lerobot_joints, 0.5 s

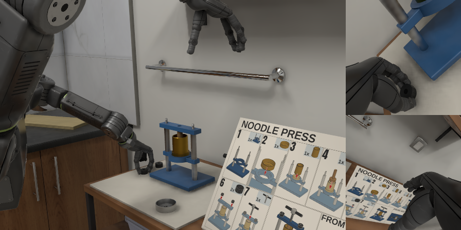R joints 157 29 -129 86 119 -71 42, 523 -157 461, 0 0 -100, 100 0 0, 81, tips 13 -10 103, 18 89 104, 3 90 105, -11 90 102, -24 88 86. L joints 99 78 -124 115 40 -54 81, 484 387 21, 0 0 -100, -93 -37 0, 22, tips 12 -18 105, 20 -52 106, 6 -54 106, -8 -33 55, -18 -33 50. Torso joints 638. Base. Camera 191 -936 515, 28 93 -22, 95 -30 -4
{"right_j1.pos": 157.2, "right_j2.pos": 29.2, "right_j3.pos": -129.3, "right_j4.pos": 85.6, "right_j5.pos": 119.3, "right_j6.pos": -71.2, "right_j7.pos": 42.2, "right_grip.pos": 100, "right_thumb_x.pos": 12.5, "right_thumb_y.pos": -10.4, "right_thumb_z.pos": 103.3, "right_index_x.pos": 17.8, "right_index_y.pos": 89.0, "right_index_z.pos": 104.3, "right_middle_x.pos": 3.3, "right_middle_y.pos": 89.6, "right_middle_z.pos": 105.3, "right_ring_x.pos": -10.5, "right_ring_y.pos": 89.9, "right_ring_z.pos": 102.2, "right_little_x.pos": -23.7, "right_little_y.pos": 87.8, "right_little_z.pos": 85.8, "left_j1.pos": 99.4, "left_j2.pos": 77.7, "left_j3.pos": -123.7, "left_j4.pos": 114.9, "left_j5.pos": 40.5, "left_j6.pos": -53.9, "left_j7.pos": 80.9, "left_grip.pos": 28, "left_thumb_x.pos": 12.4, "left_thumb_y.pos": -18.3, "left_thumb_z.pos": 105.0, "left_index_x.pos": 20.3, "left_index_y.pos": -52.4, "left_index_z.pos": 106.1, "left_middle_x.pos": 5.6, "left_middle_y.pos": -53.8, "left_middle_z.pos": 105.8, "left_ring_x.pos": -8.0, "left_ring_y.pos": -33.3, "left_ring_z.pos": 55.0, "left_little_x.pos": -17.7, "left_little_y.pos": -33.2, "left_little_z.pos": 50.2, "t1.pos": 637.8, "forward.pos": 0.0, "left.pos": 0.0, "turn_left.pos": 0.0}

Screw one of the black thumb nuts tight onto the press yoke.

{"right_j1.pos": 157.2, "right_j2.pos": 29.3, "right_j3.pos": -129.3, "right_j4.pos": 85.6, "right_j5.pos": 119.3, "right_j6.pos": -71.2, "right_j7.pos": 42.2, "right_grip.pos": 100, "right_thumb_x.pos": 12.5, "right_thumb_y.pos": -10.3, "right_thumb_z.pos": 103.3, "right_index_x.pos": 17.8, "right_index_y.pos": 89.0, "right_index_z.pos": 104.3, "right_middle_x.pos": 3.3, "right_middle_y.pos": 89.6, "right_middle_z.pos": 105.3, "right_ring_x.pos": -10.6, "right_ring_y.pos": 89.9, "right_ring_z.pos": 102.2, "right_little_x.pos": -23.7, "right_little_y.pos": 87.8, "right_little_z.pos": 85.8, "left_j1.pos": 104.6, "left_j2.pos": 79.7, "left_j3.pos": -119.3, "left_j4.pos": 121.5, "left_j5.pos": 46.8, "left_j6.pos": -62.9, "left_j7.pos": 77.2, "left_grip.pos": 7, "left_thumb_x.pos": 14.4, "left_thumb_y.pos": -34.3, "left_thumb_z.pos": 101.0, "left_index_x.pos": 19.2, "left_index_y.pos": -47.1, "left_index_z.pos": 103.5, "left_middle_x.pos": 4.6, "left_middle_y.pos": -47.8, "left_middle_z.pos": 102.8, "left_ring_x.pos": -8.0, "left_ring_y.pos": -33.5, "left_ring_z.pos": 50.6, "left_little_x.pos": -16.8, "left_little_y.pos": -33.2, "left_little_z.pos": 46.7, "t1.pos": 637.8, "forward.pos": 0.0, "left.pos": 0.0, "turn_left.pos": 0.0}
